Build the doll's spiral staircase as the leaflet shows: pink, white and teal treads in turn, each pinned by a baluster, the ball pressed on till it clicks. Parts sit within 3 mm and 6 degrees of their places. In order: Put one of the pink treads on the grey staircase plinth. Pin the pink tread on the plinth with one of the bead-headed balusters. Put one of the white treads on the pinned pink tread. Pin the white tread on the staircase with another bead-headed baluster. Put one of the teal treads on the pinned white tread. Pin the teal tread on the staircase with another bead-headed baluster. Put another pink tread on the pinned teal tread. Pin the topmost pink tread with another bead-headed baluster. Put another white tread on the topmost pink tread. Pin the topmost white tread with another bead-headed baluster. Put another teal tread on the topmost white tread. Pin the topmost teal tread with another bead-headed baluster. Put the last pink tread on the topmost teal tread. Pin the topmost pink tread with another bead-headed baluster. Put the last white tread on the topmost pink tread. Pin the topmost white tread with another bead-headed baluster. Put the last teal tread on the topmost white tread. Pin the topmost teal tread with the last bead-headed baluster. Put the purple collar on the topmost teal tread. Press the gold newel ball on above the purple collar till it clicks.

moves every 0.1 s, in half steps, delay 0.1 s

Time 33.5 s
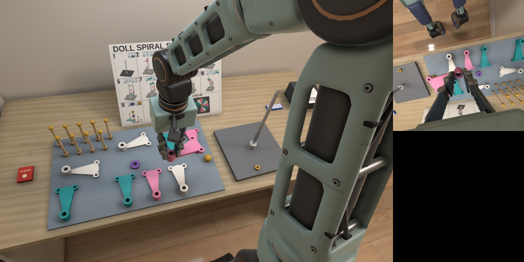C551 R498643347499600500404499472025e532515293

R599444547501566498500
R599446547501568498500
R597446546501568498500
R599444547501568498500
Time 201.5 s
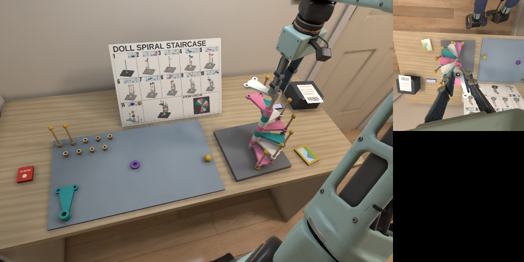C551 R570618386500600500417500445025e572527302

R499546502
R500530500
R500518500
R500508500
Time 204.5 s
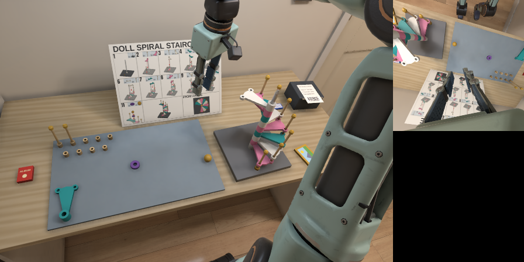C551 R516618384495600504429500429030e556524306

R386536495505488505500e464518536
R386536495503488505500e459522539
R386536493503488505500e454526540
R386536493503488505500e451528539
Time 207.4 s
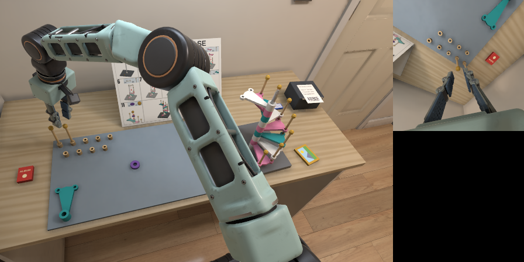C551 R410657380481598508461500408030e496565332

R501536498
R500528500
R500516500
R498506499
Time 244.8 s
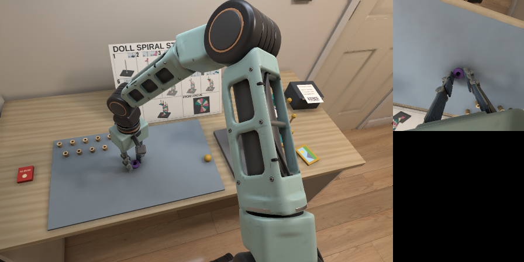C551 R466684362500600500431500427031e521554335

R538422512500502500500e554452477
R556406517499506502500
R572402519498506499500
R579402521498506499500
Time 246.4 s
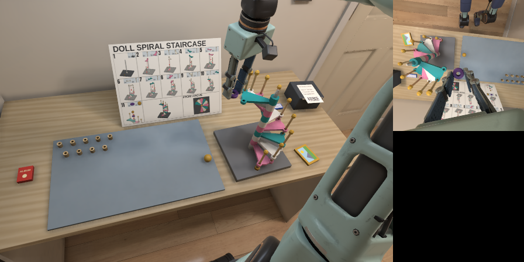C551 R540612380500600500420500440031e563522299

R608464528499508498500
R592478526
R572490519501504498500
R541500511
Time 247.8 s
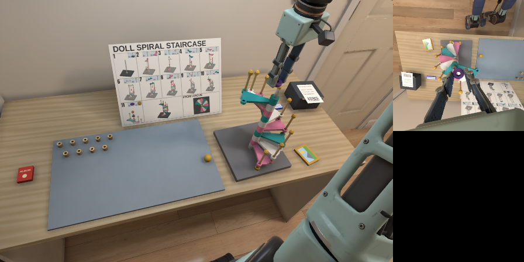C551 R568607386500600500417500444031e573527299

R511528499
R504528499
R500528500
R500528500
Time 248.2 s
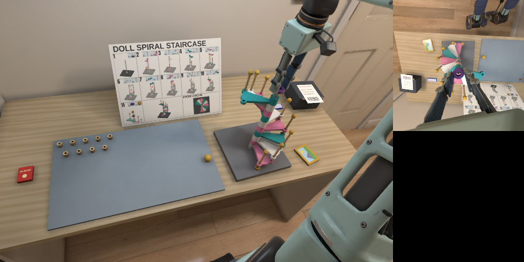C551 R571613386500600500417500444031e575528300

R498524499
R500516500
hold
R500502500
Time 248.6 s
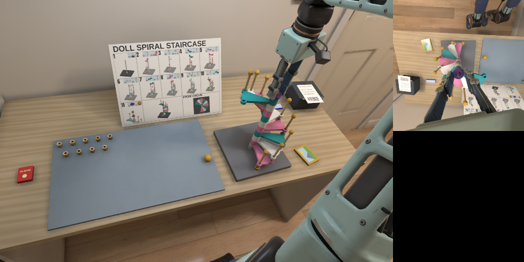C551 R571618386500600500417500444031e576529301

hold
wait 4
R500498500500500500515
hold
R500500500
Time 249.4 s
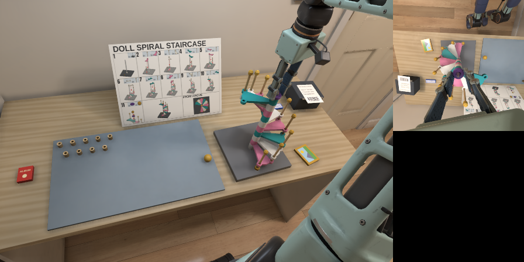C551 R571618386500600500417500444032e576529301

hold
R500498500
R500488500
R498474499
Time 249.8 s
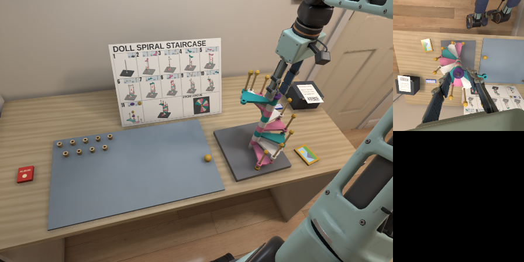C551 R571618386500600500417500444046e576529301

R493452496500504500500
R481436493500510500497
R453446483500520500497
R426468476500532500497e462472480
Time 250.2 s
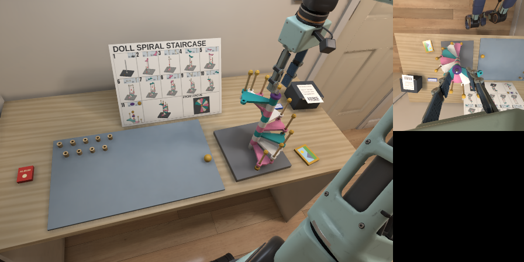C551 R569608385500600500415500447046e572526298

R411506470498542499500e463476484
R405540467498548501500
R407564469499548502500
R414574471500548500500
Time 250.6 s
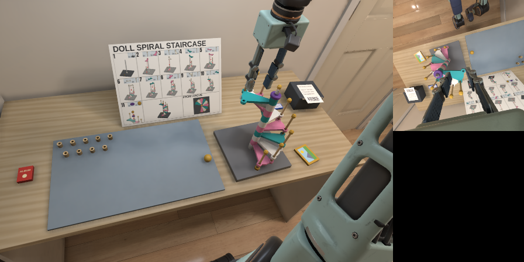C551 R550609379500600500403500475043e563520295

R427586472499546502500
R442598478499542502500
R460608485499532502500e499524543
R473614491500520500500e505532551
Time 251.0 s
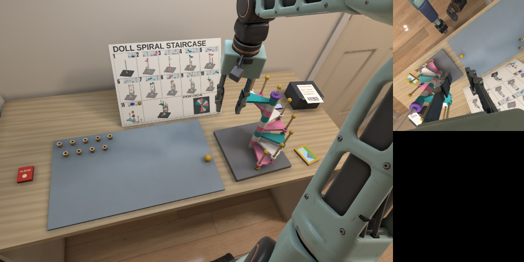C551 R534628373500600500400500510043e557520299

R483616494500512500500e504536555
R487618495501508502500e501542558
R493612496501506502500e499544558
R497604497e498546555
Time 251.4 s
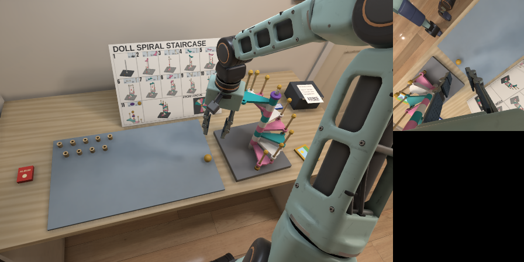C551 R529654372500600499402500521043e557528312

R498586499e494540546
R498562499e494530531
R501536498e495518517
R502518499e498508508
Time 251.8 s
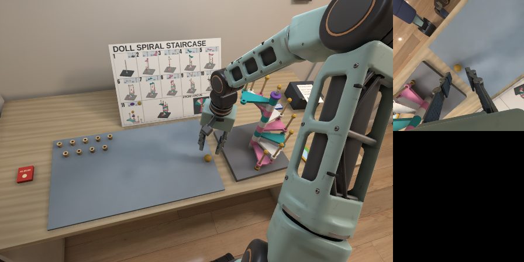C551 R528674372499600499403500523043e556538322

R500506500e499504504
Re499502502
hold
R500500500
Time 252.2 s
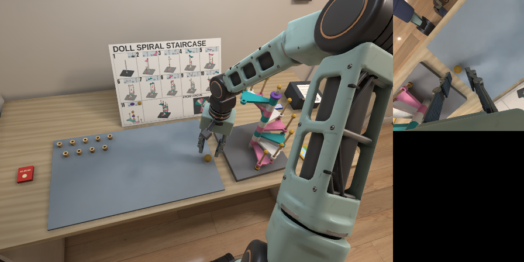C551 R529676372500600500403500522043e556539323

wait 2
R500512500
R501526498
R501540498
R501544498
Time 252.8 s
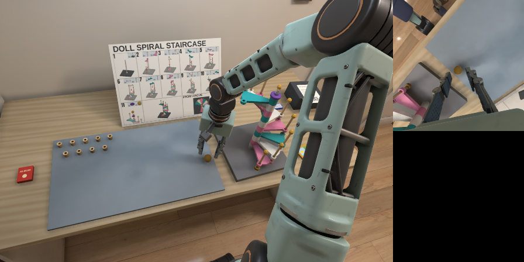C551 R529679372499600500403500523043e556540325

R502534501
R500518500
R500508500
hold
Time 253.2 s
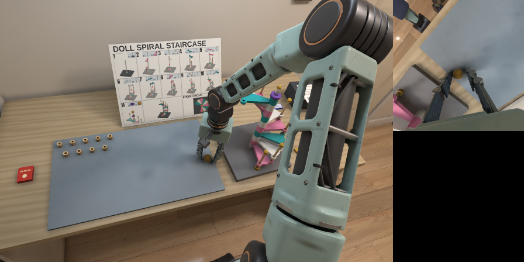C551 R529686372499600500403499522043e555545329

hold
R500500500501502498472
hold
R500500500500500500500
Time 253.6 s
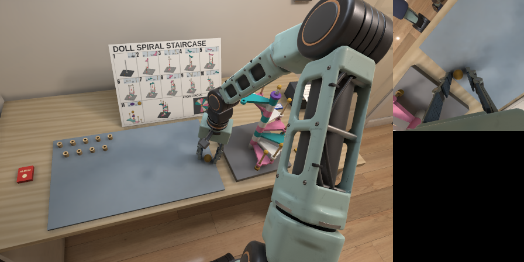C551 R529687372500600500403500523043e554545329

hold
hold
hold
hold
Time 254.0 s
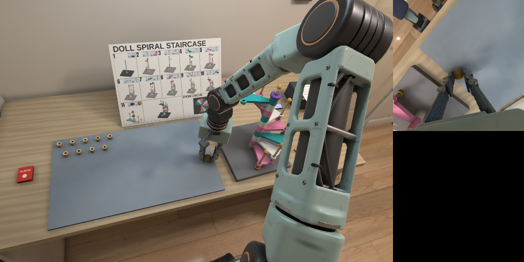C551 R529687372500600500403500523026e554545329

hold
R500484500
R500466500
R502438501e517466467
R502414501e520454454
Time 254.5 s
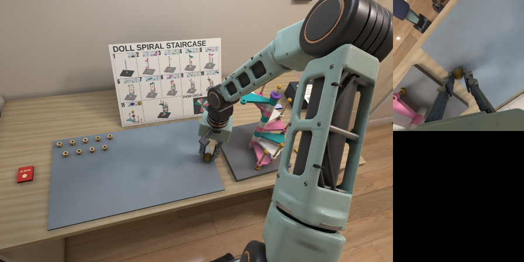C551 R529683372500600500403500523026e554542327

R503390503e515444442
R507378504e511442435
R511374507498502499500e508446432
R514376508498504499500
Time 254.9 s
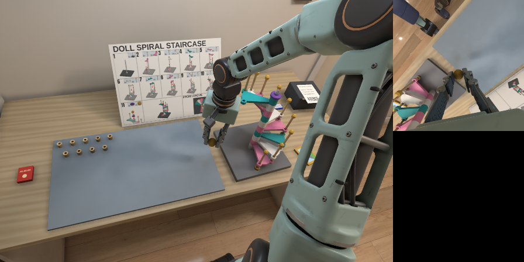C551 R530660372500600501403500523026e557530314

R524374512498506501500
R533376517498508501500
R548384523500510500500
R562392531500512500500e508488471
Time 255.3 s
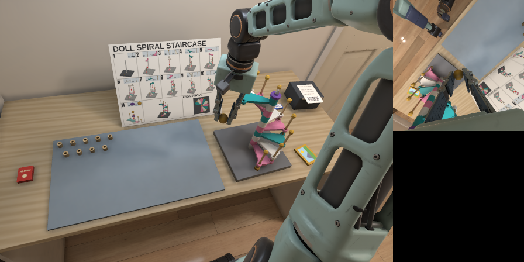C551 R534636374500600500404500526026e557521300

R573404536498514499500e519500491
R586410541498514499500
R594426543498512499500
R594446543500512500500
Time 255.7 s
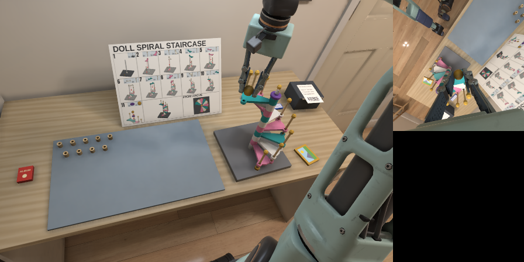C551 R547612380500600500406500535026e560520297

R583478538501512498500
R563504529501508498500
R539514518501504498500
R516514508
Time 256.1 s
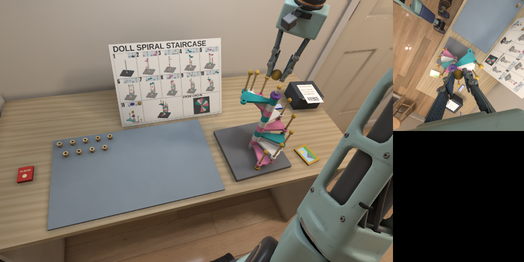C551 R567604389499600500410500543026e565524302

R503508503
R500502500
hold
hold
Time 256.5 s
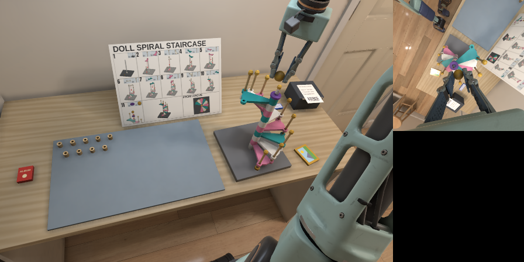C551 R569605390500600500410500544026e566525303

hold
R504508491
R507518481
R508524479
R506526483e511498490
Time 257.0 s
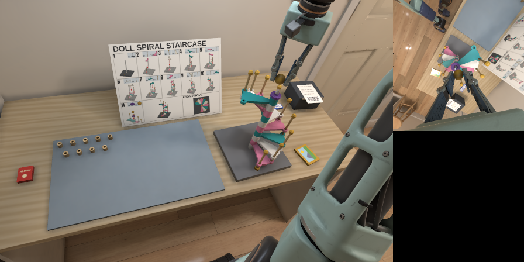C551 R570607388500600500410500544026e566524301

R504528493
R501526498
R498522499
R500520500
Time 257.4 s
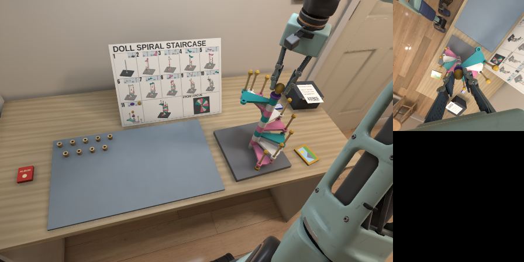C551 R571613386500600500410500544026e567524300

R500518500
R500516500
R501520498
R501524498
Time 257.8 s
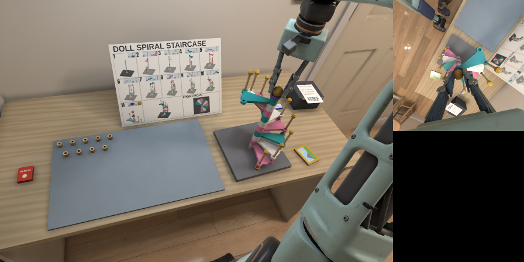C551 R571616386500600501410500544026e568525301

hold
hold
hold
R500510500
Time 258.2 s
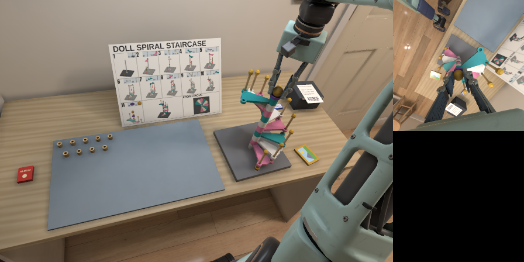C551 R571617386500600501410500544026e568525301

R500502500
R500496500
R500492500
R500492500
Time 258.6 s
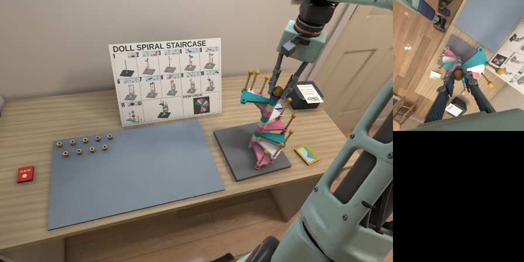C551 R571617386500600500410500544026e568525301

hold
hold
R502490501
R500482500
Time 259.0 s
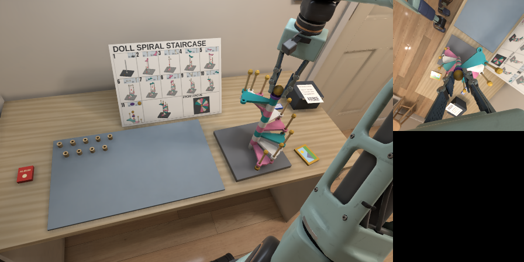C551 R571616386500600500410500544026e567525301

R500478500
R500482500
R500496500
R500512500
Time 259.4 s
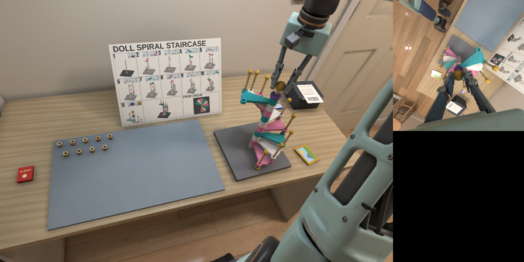C551 R571612386500600500410500544026e567524300

R500520500
R500522500
R500518500
R500516500
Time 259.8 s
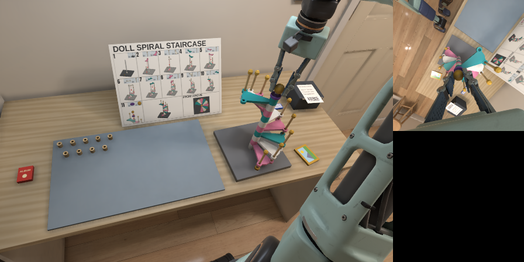C551 R571615386500600500410500544026e567524301

R500516500
R500516500
R500520500
R500524500
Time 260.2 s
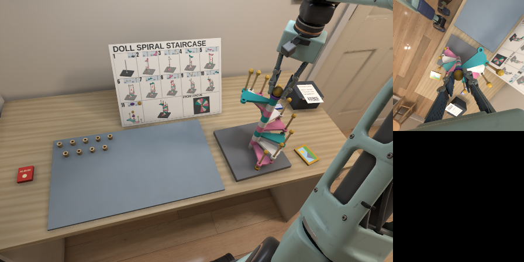C551 R571617386500600501410500544026e567525301

hold
hold
hold
R500516500e510506501
R500506500
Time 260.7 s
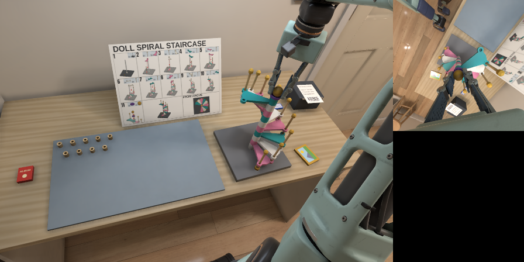C551 R571617386500600501410500544026e567525301

R500498500
R500492500
hold
R500496500
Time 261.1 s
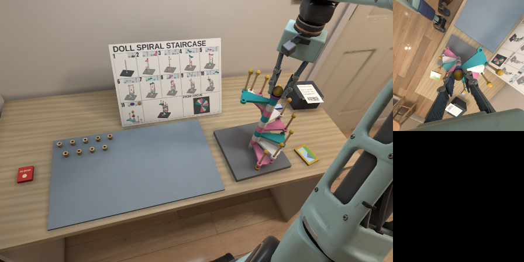C551 R571616386500600500410500544026e568525301

hold
hold
R500492500
R500484500
R500478500
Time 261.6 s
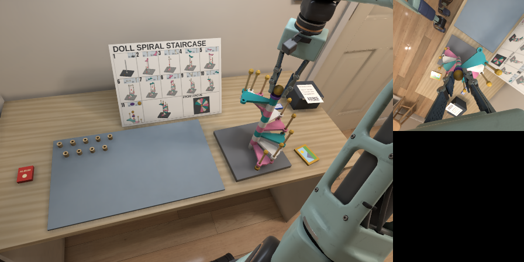C551 R571615386500600500410500544026e568525301

R500480500
R500494500
R500510500
R500518500
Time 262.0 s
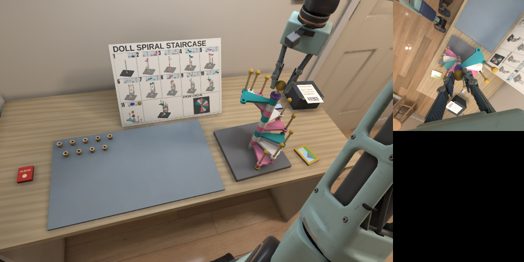C551 R571611386500600500410500544026e567524300

R500520500
R500518500
R500516500
R500514500
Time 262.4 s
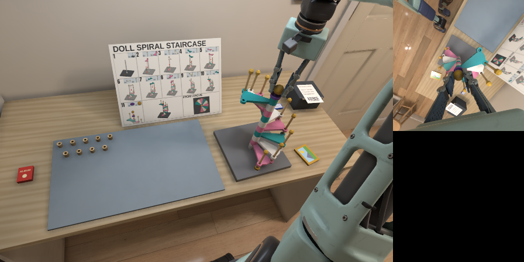C551 R571615386500600500410500544026e567525301

R500514500
R500518500
R500524500
R500528500
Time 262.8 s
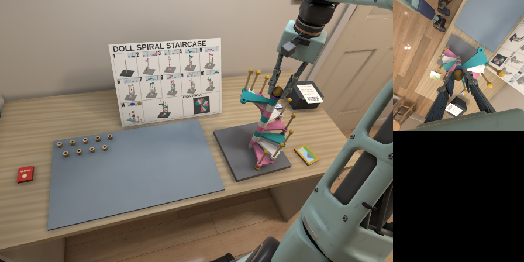C551 R571617386500600501410500544026e568525301

R500532500
hold
hold
hold
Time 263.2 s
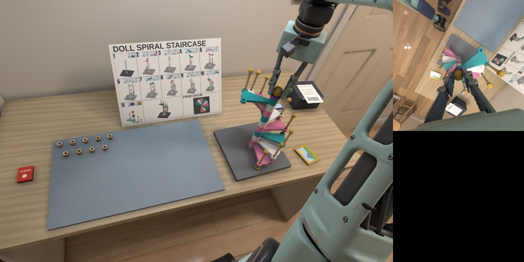C551 R571617386501600501410500544026e567525302

R500524500
R500518500
R500510500
R500502500
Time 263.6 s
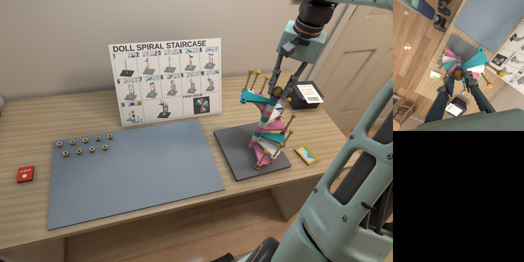C551 R571617386500600500410500544026e567525301

R500496500
R500494500
hold
R500496500
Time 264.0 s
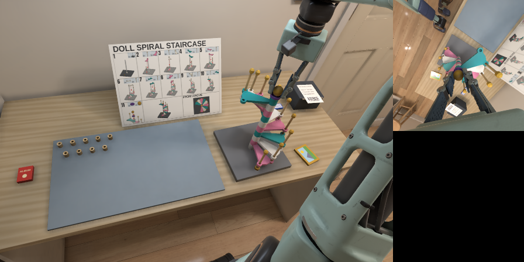C551 R571616386500600500410500544026e567525301

hold
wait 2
R500502500
R500504500
R500504500
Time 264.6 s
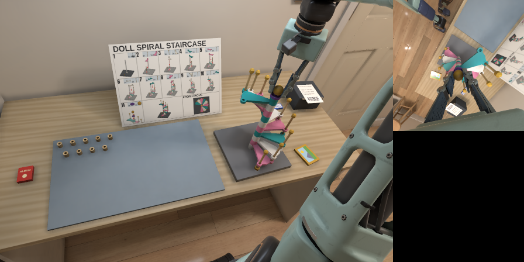C551 R571616386500600500410500544026e567525301

hold
hold
R500500500500500500510
hold
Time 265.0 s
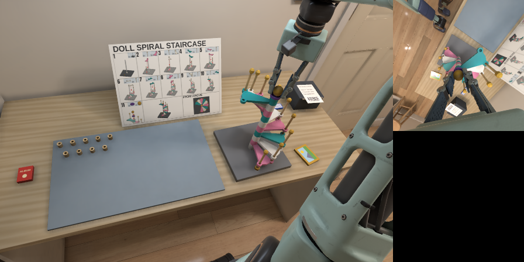C551 R571616386500600500410500544026e567525301

hold
hold
hold
R500492500
R500480500
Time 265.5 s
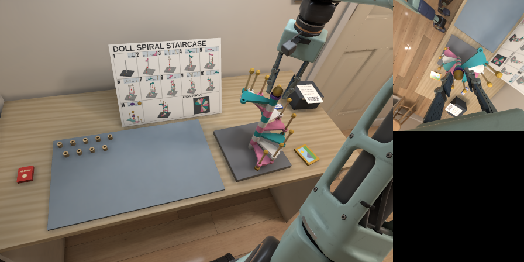C551 R571616386500600500410500544036e567525301

R500470500
R500466500e502498494
R500472500
R502484501
